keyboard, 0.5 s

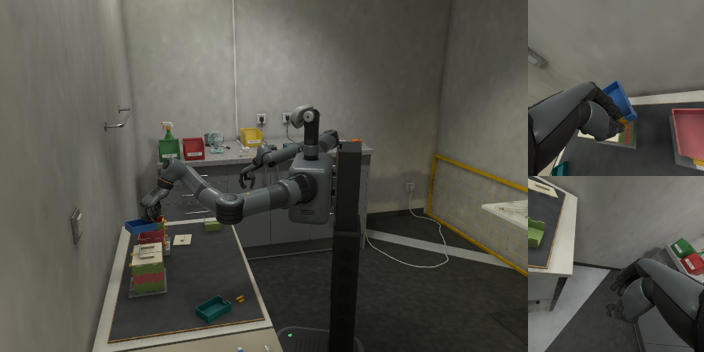R -98 716 2142, 3 100 -1, -93 3 38, 26, tips 17 26 123, 25 68 125, 6 68 124, -13 40 66. L -448 632 1492, -2 100 10, 70 -6 71, 3, tips 17 -37 124, 24 -55 125, 6 -57 124, -14 -42 56. Base. Camera 1681, 0 29 96, 100 1 0

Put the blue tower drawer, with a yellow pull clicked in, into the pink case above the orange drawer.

R> x1 L> d3 f35 w90 i1 e19 j2 x3
